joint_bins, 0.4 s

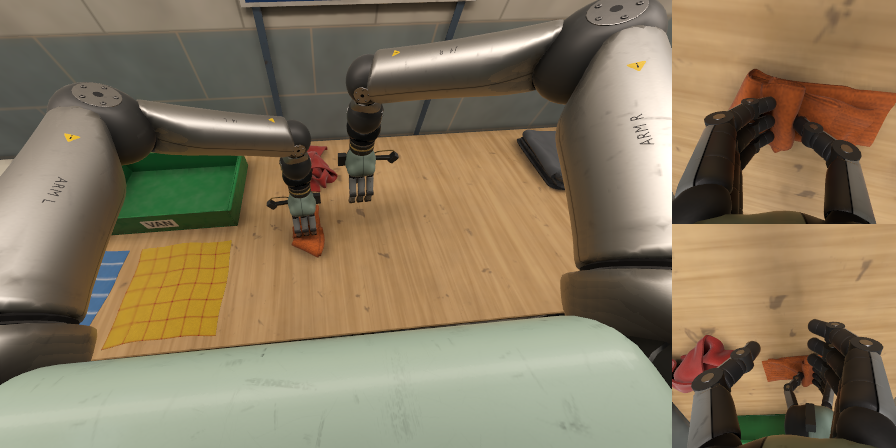R joints 107 19 -116 89 -70 16 -22, 569 -108 145, 0 -1 -100, -100 -2 0, 55, tips 0 -37 145, 23 36 147, 0 35 147, -23 36 147. L joints 96 11 -119 83 -66 17 -15, 516 56 39, -16 0 -99, 99 5 -16, 21, tips 0 20 145, 23 -18 146, 0 -18 147, -23 -18 146. Torso joints 736. Base. Head -5 57. Camera 126 -6 649, 54 -5 -84, -9 -100 0

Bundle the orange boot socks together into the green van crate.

128 128 128 128 128 128 128 112 128 128 128 128 128 128 128 128 128 128 128 128 131 131 127 137 135 101 134 60 128 131 128 128 125 128 128 125 128 128 126 128 128 128 128 128 128 128
